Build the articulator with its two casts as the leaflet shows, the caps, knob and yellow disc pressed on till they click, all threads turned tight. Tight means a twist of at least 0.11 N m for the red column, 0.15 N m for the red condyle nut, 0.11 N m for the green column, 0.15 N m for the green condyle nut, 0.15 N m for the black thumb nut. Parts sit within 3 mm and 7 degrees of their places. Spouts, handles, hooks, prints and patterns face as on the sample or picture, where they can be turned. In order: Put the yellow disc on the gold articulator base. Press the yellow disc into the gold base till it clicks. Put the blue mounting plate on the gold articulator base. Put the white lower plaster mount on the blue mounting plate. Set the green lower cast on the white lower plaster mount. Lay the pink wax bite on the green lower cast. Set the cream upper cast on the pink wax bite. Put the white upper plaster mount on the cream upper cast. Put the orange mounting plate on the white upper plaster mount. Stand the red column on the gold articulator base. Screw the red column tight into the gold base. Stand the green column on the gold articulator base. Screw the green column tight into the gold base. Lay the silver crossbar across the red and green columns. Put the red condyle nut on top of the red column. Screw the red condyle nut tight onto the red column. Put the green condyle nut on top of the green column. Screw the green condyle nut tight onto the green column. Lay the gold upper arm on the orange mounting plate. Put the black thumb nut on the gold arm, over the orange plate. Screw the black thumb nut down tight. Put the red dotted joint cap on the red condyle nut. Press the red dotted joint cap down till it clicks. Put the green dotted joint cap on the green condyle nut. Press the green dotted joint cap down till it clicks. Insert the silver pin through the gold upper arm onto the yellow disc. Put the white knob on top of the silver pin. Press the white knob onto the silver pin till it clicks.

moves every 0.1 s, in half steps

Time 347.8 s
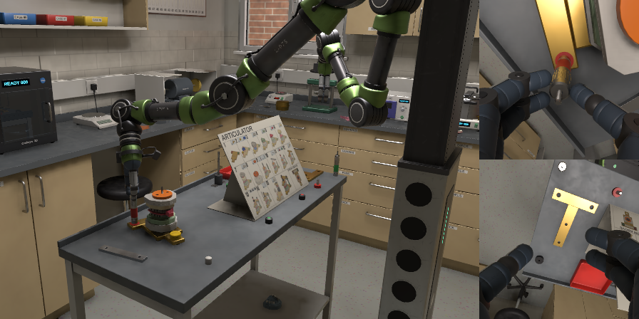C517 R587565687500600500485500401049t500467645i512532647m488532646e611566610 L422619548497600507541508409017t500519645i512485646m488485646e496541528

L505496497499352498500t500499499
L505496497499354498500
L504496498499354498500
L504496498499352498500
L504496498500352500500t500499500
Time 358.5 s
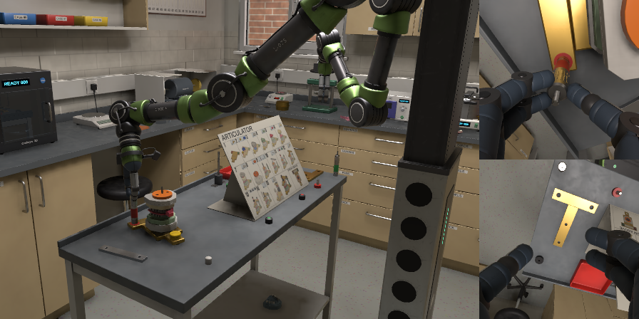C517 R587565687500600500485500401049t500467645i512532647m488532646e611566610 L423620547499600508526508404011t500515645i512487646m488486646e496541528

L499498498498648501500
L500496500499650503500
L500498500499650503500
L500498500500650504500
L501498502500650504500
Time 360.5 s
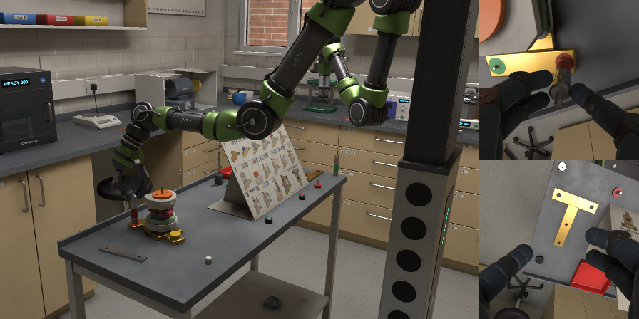C517 R587565687500600500485500401049t500467645i512532647m488532646e611566610 L423620547507600504416508446017t500519646i512485646m488484646e513555521

L501496497498352501500
L501496497498352501500t500499499
L501494497498352501500
L503494496498352501500
L504494498497352499500
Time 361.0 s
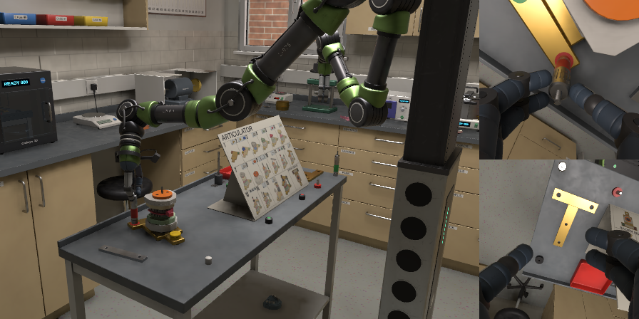C517 R587565687500600500485500401049t500467645i512532647m488532646e611566610 L422620548499600508509508401016t500518645i512485646m488484646e499544527

L505494497497352499500t500499500
L505494497499354498500
L505496497499354498500
L504496498500352500500
L504496498500352500500
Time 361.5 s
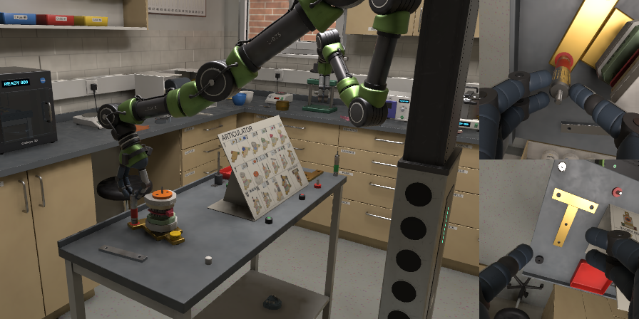C517 R587565687500600500485500401049t500467645i512532647m488532646e611566610 L422620548493600503592508462017t500518645i512485646m488484646e487532526

L504498498502352499500
L504498500502352499500
L503498501502352499500t500498500
L503500501502352499500
L503500501502352499500
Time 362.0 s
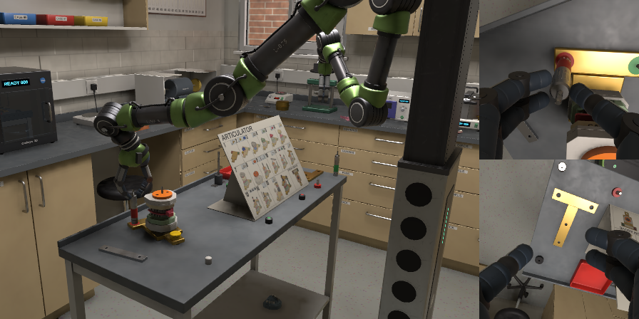C517 R587565687500600500485500401049t500467645i512532647m488532646e611566610 L422620548493600495576508564017t500518646i512485646m488484646e494542519

L502500499502352499500t500498499
L502500499502354499500t500498499
L502498499503372501500
L502498499503396501500t500498499
L503498501503434501500
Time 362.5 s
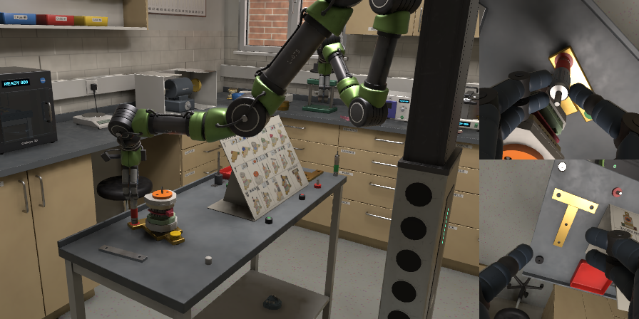C517 R587565687500600500485500401049t500467645i512532647m488532646e611566610 L422620548501600492488508599016t500518645i512485646m488484646e508553515

hold
hold
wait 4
L503498496
Lt500500501
L503500496
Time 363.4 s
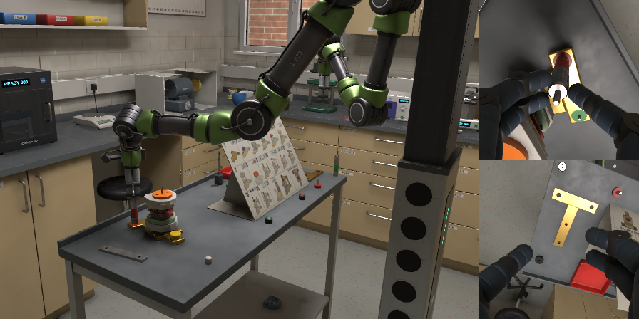C517 R587565687500600500485500401049t500467645i512532647m488532646e611566610 L422620548502600493474507596016t500518646i512485646m488484646e510554514

L503500496
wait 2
L504498498500514500500t500498500i500498501m500499501
L504498498500534500500t500495498i500501500m500501500
L504498498498572501500t500492497i500503499m500503499
L503500496498608501500m500504499
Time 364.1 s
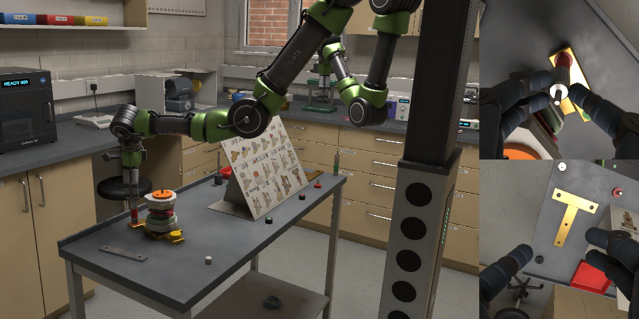C517 R587565687500600500485500401049t500467645i512532647m488532646e611566610 L423620548499600492500508600014t500516645i512486645m488485646e508553514

L503498496500634500500i500503499
L505498496501644497500
L505498496501648497500
L505496496501648497500
L504496494501650497500
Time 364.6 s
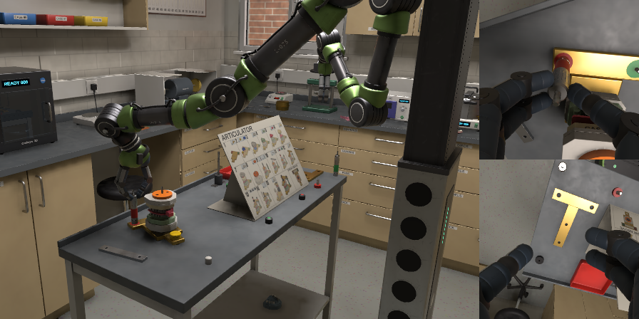C517 R587565687500600500485500401049t500467645i512532647m488532646e611566610 L423620548493600497586508550012t500516645i512487645m488487646e494541519

L504496494499648498500
L504496494499648498500
L502496495499648498500
L501496493497650499500
L501496493498650501500
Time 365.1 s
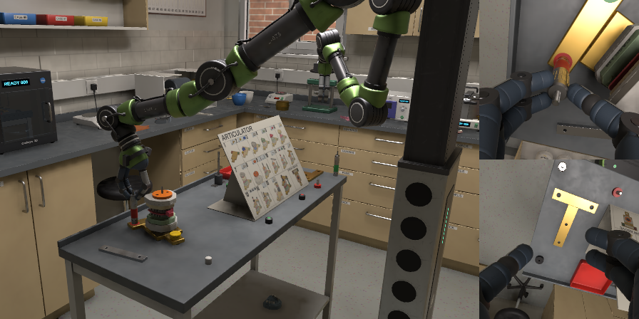C517 R587565687500600500485500401049t500467645i512532647m488532646e611566610 L423620547493600504590508456012t500515645i512487645m488486646e487532526

L500496496498650501500m500502499
L500496496498648501500
L500498496498648501500
L499498498498648501500
L499498498498648501500i500503499
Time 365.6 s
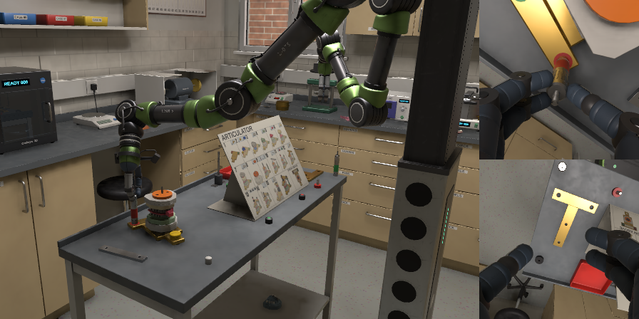C517 R587565687500600500485500401049t500467645i512532647m488532646e611566610 L422620547501600508491509401012t500515645i512486645m488486646e500544527

L502498499498648501500
L502498499499648503500
L502498499499648503500
L502498499499648503500
L503498501501644502500
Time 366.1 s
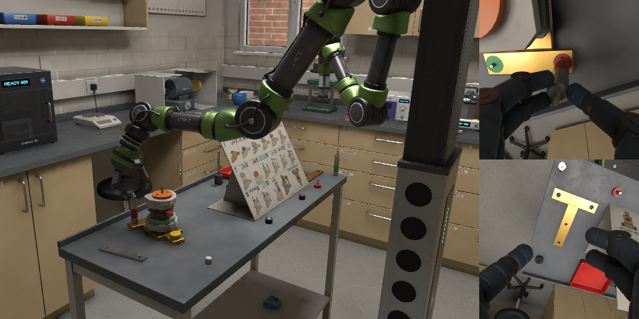C517 R586565687500600500485500401049t500467645i512532647m488532646e611566610 L422620547508600503413508452011t500515645i512487645m488486645e513555521

L503498501501626502500
L503498501501600502500
L504498498503562501500i500501500
L504498498503532501500m500503499
hold
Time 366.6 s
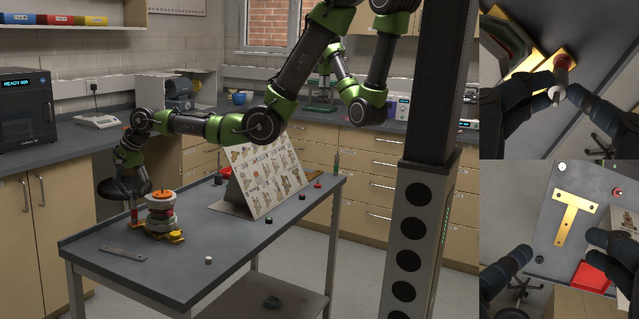C517 R587565687500600500484500401049t500467645i512532647m488532646e611566610 L422620547507600498402507518011t500515645i512487645m488486645e517558517

hold
hold
hold
L504498498500484500500t500497500m500501500
L504498498500466500500t500499500i500499500m500500501
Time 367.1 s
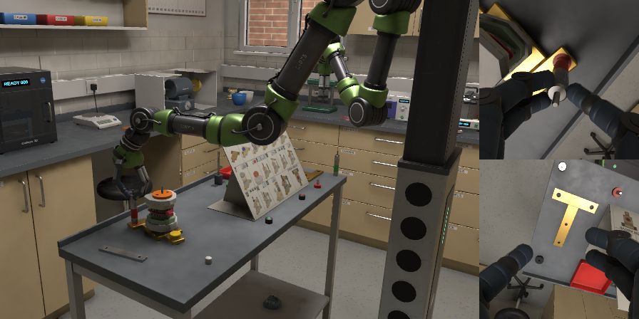C517 R587565687500600500485500401049t500467645i512532647m488532646e611566610 L422620547507600498401507514012t500515645i512487645m488486646e517558517

L505498497500428500500t500501500i500498500m500498500
L505498496502394499500t500501499
L505498496500370500500
L501498497500358500500
L501496497498354501500
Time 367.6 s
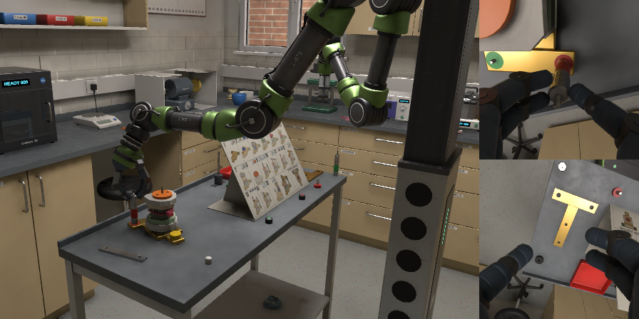C517 R587565687500600500485500401049t500467645i512532647m488532646e611566610 L423620547507600505423508437016t500518645i512486645m488484646e513555521

L502496499498352501500
L502494499498352501500m500501500
L501494497498352501500
L503494496497352499500
L503494496499352498500
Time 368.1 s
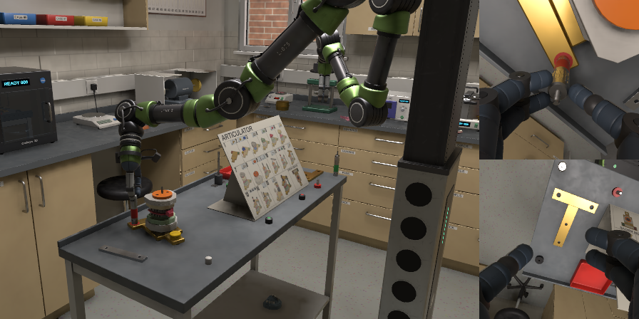C517 R587565687500600500485500401049t500467645i512532647m488532646e611566610 L423620547499600508509508401015t500517645i512486645m488485646e499544527

L504494498499352498500t500499500
L505496497499352498500
L505496497499352498500
L505496497499352498500
L504496498499352498500
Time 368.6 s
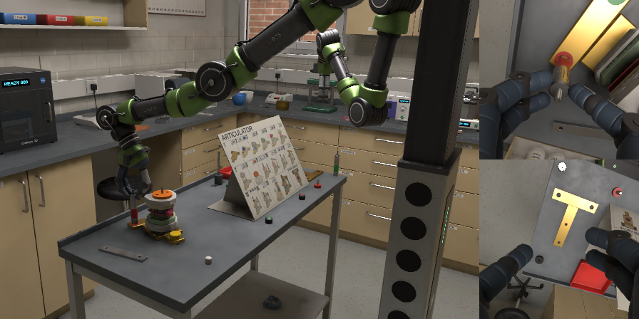C517 R587565687500600500485500401049t500467645i512532647m488532646e611566610 L423620547492600502596508473015t500518645i512485645m488485646e488533526

L504498500499352498500
L504498500500352500500
L503498501502354499500t500498500
L503500501502352499500
L503500501502352499500
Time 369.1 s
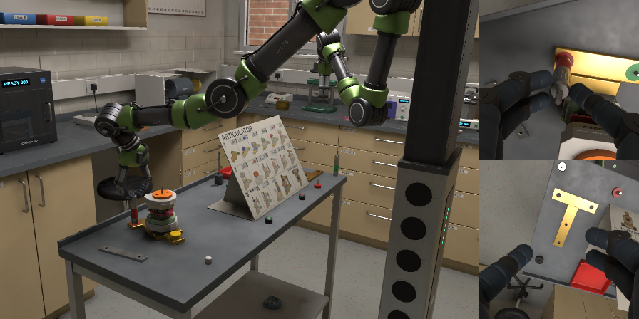C517 R587565687500600500485500401049t500467645i512532647m488532646e611566610 L423620548495600494569508572016t500518646i512485645m488485646e494541519

L502500499503352501500
L502500499503356501500t500497499
L502498499503372501500
L502498499503396501500
L502498499501434502500
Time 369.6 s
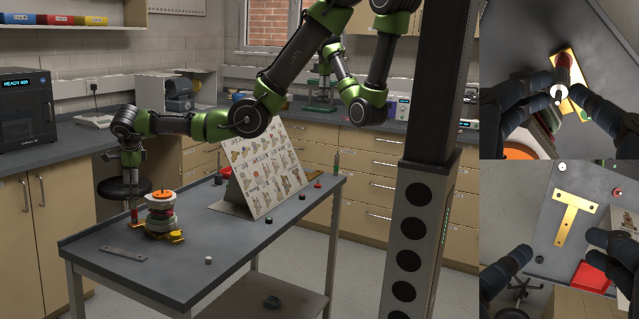C517 R587565687500600500485500401049t500467645i512532647m488532646e611566610 L423620548501600493483507598015t500517645i512485645m488485646e508553514

L502500499500466500500t500497499
L501500497500488500500
Lt500497498
hold
Lt500498499
L503498496500508500500t500501500i500498501m500498501
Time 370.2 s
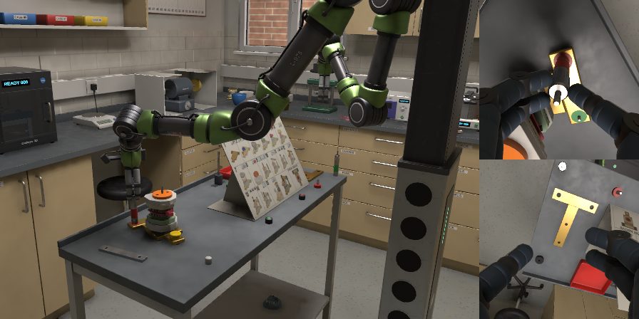C517 R587565687500600500485500401049t500467645i512532647m488532646e611566610 L422620548502600493474507596014t500517644i512485645m488485646e510554514

L503498496500522500500t500498500i500501500m500501500
L503498496500548500500t500495499i500502500m500503500
L504498498500588500500i500503499m500504499
L504500498500620500500i500503499
L505500497500640500500t500494498m500502499
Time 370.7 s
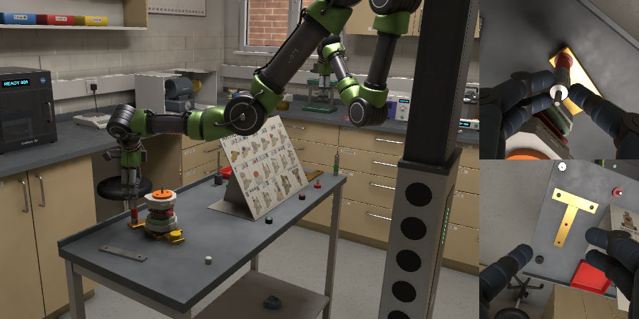C517 R587565687500600500485500401049t500467645i512532647m488532646e611566610 L422620548498600492517508598013t500517645i512487645m488487646e504550515

L505498496500648500500
L506498495501650497500
L506498495501650497500
L505498496500648496500
L504498494499648498500
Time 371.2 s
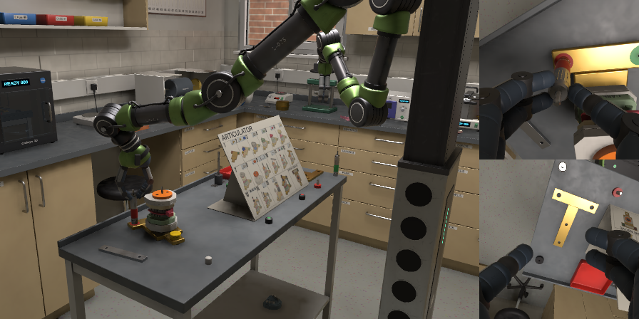C517 R587565687500600500485500401049t500467645i512532647m488532646e611566610 L423621548492600498594508532012t500516644i512488645m488487645e490537521

L504496494499648498500
L504496494497650499500
L502496495497650499500
L501496493497650499500i500502500
L502498495497650499500
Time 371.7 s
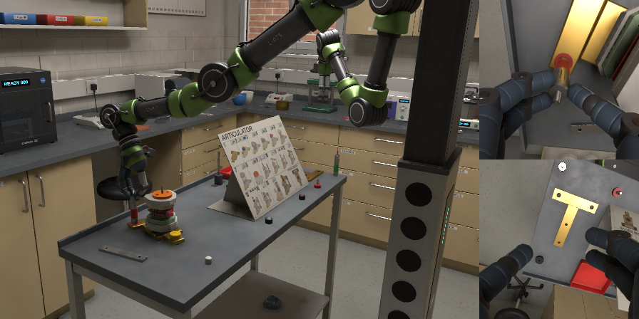C517 R587565687500600500485500401049t500467645i512532647m488532646e611566610 L423621547495600506572508431012t500516644i512487645m488487645e490534528

L500498496498650501500
L500498496498648501500
L501498497498648501500
L501498497498648501500t500496499i500503499m500502500
L501498497498648501500
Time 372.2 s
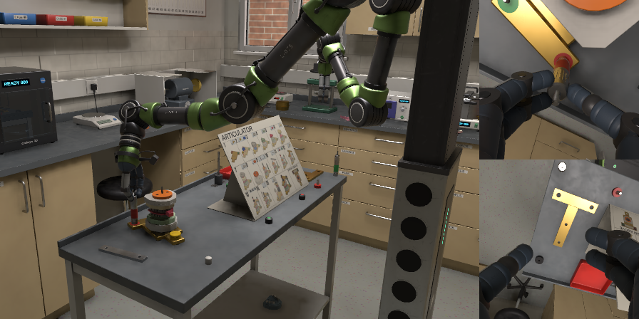C517 R587565687500600500485500401049t500467645i512532647m488532646e611566610 L422621547503600508472508404012t500516644i512487646m488487645e504548526

L501498497499648503500
L502498499499648503500
L502498499501648502500
L502498499501636502500
L502498499501616502500
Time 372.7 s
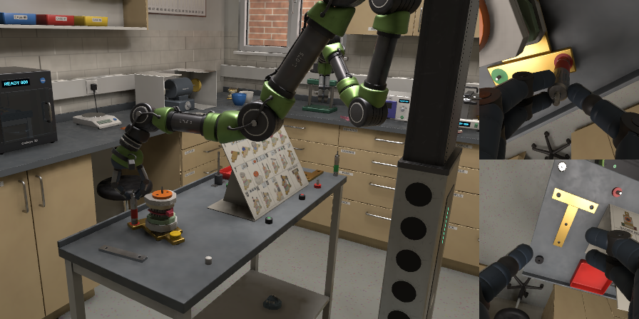C517 R587565687500600500485500401049t500467645i512532647m488532646e611566610 L422620547508600502405508470011t500516645i512488645m488487646e515556519

L502498499502586504500
L502498499501550502500
Lt500495499m500503499
hold
hold
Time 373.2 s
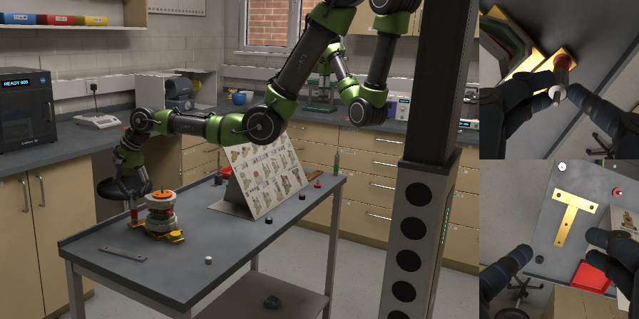C517 R587565687500600500485500401049t500467645i512532647m488532646e611566610 L422620547507600498402507518011t500516645i512488645m488487646e517558517

hold
L504498498501486502500
L504498498502468504500t500498500i500501500m500501500
L505498497500432504500t500501500i500499500m500499500
L505498496500400504500t500502500i500498500m500498500
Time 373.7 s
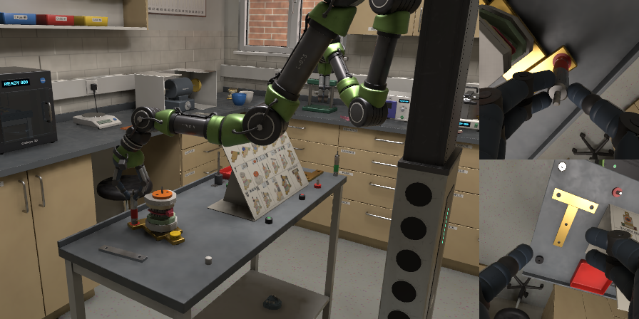C517 R587565687500600500485500401049t500467645i512532647m488532646e611566610 L422620547506600499400506507012t500516646i512488645m488486646e518558517

L503498496498378505500i500497500m500498500
L501496497498368505500
L502496499497364504500t500500499
L500494500497364504500
L501496497498364501500
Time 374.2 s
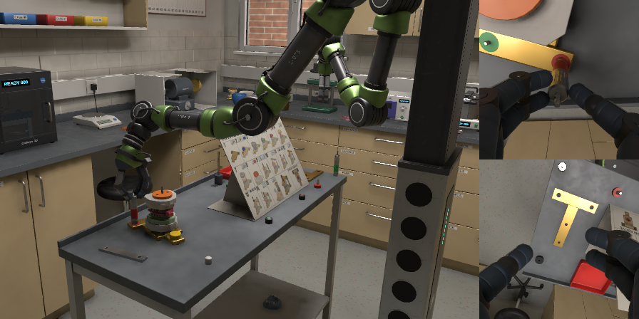C517 R587565687500600500485500401049t500467645i512532647m488532646e611566610 L423620547503600503440504420016t500518645i512485646m488484646e510552524

L501496497498364501500i500499500m500499500
L503498496498364501500t500500501i500498501
L503500496497368499500
L503500496499384498500t500501501i500498501m500499500
L503498496499408498500
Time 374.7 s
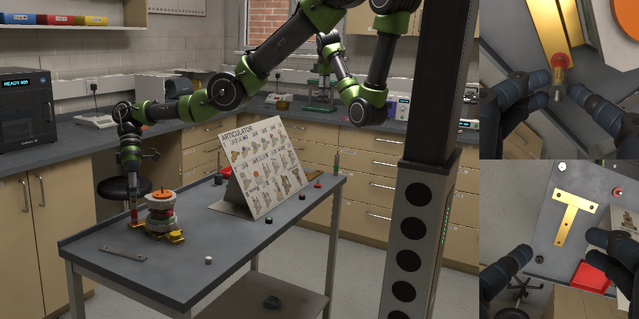C517 R587565687500600500485500401049t500467645i512532647m488532646e611566610 L423621547499600503532503405018t500518646i512484646m488483646e493537530

L505496496499442498500m500499500
Li500499500
L505496497500490500500
hold
hold
